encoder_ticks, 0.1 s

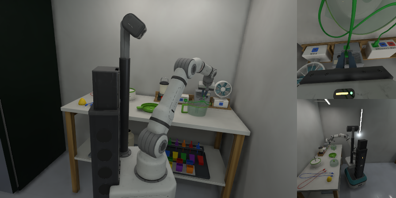R joints -43 30 74 19 50 -38, 533 521 113, 16 49 -86, -95 30 0, 11. Torso joints 237. Base. Camera -70 -689 452, 13 95 -30, 99 -12 6
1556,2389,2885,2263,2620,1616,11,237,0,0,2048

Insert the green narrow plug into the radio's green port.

1557,2391,2897,2267,2608,1609,2,237,0,0,2048
